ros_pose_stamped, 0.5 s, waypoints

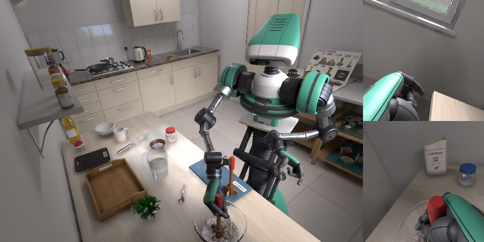R 632 119 155, 1 70 -72, 99 -12 -11, 0, tips 13 53 120, 21 48 124, 5 39 119, -10 43 55, -22 42 51. L 296 239 141, 79 22 -57, 27 -96 -1, 38, tips 15 -10 124, 15 -83 125, 6 -43 74, -10 -40 66, -21 -39 60. Base. Camera 1071 366 855, -62 -61 -49, -67 74 -8
right_pose: {position: {x: 0.6317, y: 0.1190, z: 0.1550}, orientation: {x: -0.706, y: -0.601, z: -0.245, w: 0.283}}
right_gripper: {position: 0.0000}
right_thumb: {thumb_x: 0.0128, thumb_y: 0.0530, thumb_z: 0.1204}
right_index: {index_x: 0.0209, index_y: 0.0475, index_z: 0.1239}
right_middle: {middle_x: 0.0050, middle_y: 0.0386, middle_z: 0.1186}
right_ring: {ring_x: -0.0098, ring_y: 0.0434, ring_z: 0.0555}
right_little: {little_x: -0.0222, little_y: 0.0423, little_z: 0.0509}
left_pose: {position: {x: 0.2961, y: 0.2395, z: 0.1412}, orientation: {x: -0.878, y: -0.117, z: -0.459, w: 0.065}}
left_gripper: {position: 0.0380}
left_thumb: {thumb_x: 0.0149, thumb_y: -0.0104, thumb_z: 0.1241}
left_index: {index_x: 0.0151, index_y: -0.0835, index_z: 0.1252}
left_middle: {middle_x: 0.0062, middle_y: -0.0432, middle_z: 0.0738}
left_ring: {ring_x: -0.0097, ring_y: -0.0403, ring_z: 0.0661}
left_little: {little_x: -0.0215, little_y: -0.0390, little_z: 0.0597}
base: {forward: 0.0000, left: 0.0000, turn_left: 0.000}

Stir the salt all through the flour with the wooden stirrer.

right_pose: {position: {x: 0.6513, y: 0.1387, z: 0.1541}, orientation: {x: -0.763, y: -0.528, z: -0.270, w: 0.258}}
right_thumb: {thumb_x: 0.0180, thumb_y: 0.0784, thumb_z: 0.1052}
right_index: {index_x: 0.0177, index_y: 0.0291, index_z: 0.1144}
right_middle: {middle_x: 0.0040, middle_y: 0.0318, middle_z: 0.1144}
right_ring: {ring_x: -0.0102, ring_y: 0.0435, ring_z: 0.0553}
right_little: {little_x: -0.0218, little_y: 0.0423, little_z: 0.0510}
left_pose: {position: {x: 0.2960, y: 0.2396, z: 0.1409}, orientation: {x: -0.879, y: -0.118, z: -0.458, w: 0.065}}
left_gripper: {position: 0.0377}
left_thumb: {thumb_x: 0.0148, thumb_y: -0.0103, thumb_z: 0.1241}
left_index: {index_x: 0.0149, index_y: -0.0833, index_z: 0.1252}
left_middle: {middle_x: 0.0063, middle_y: -0.0431, middle_z: 0.0737}
left_ring: {ring_x: -0.0098, ring_y: -0.0404, ring_z: 0.0659}
left_little: {little_x: -0.0212, little_y: -0.0391, little_z: 0.0592}
base: {forward: 0.0000, left: 0.0001, turn_left: 0.000}
